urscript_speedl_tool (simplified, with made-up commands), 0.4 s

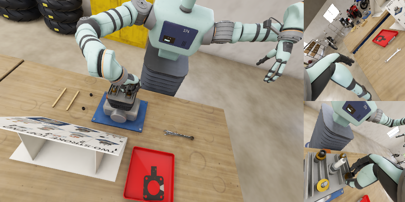R -3 437 358, 0 100 0, 88 0 48, 22, tips 13 22 105, 20 57 106, 5 56 105. L 507 268 413, 0 100 0, 14 0 99, 81, tips 13 10 103, 18 -89 104, 3 -90 105. Base. Camera 665, 17 79 59, 98 -20 0

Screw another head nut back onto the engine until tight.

right: speedl(in_tool([-0.002, 0.002, 0.002, -0.16, 0.07, -2.13]), a=5)
right: rq_move(184)
right: set_thumb([0.000, 0.000, 0.000])
right: set_index([0.000, 0.000, 0.000])
right: set_middle([0.000, 0.000, 0.000])
left: speedl(in_tool([-0.001, 0.000, 0.000, 0.00, 0.00, 0.00]), a=5)
left: rq_move(0)
left: set_thumb([0.000, 0.000, 0.000])
left: set_index([0.000, 0.000, 0.000])
left: set_middle([0.000, 0.000, 0.000])
set_base([0.000, 0.000, 0.000])
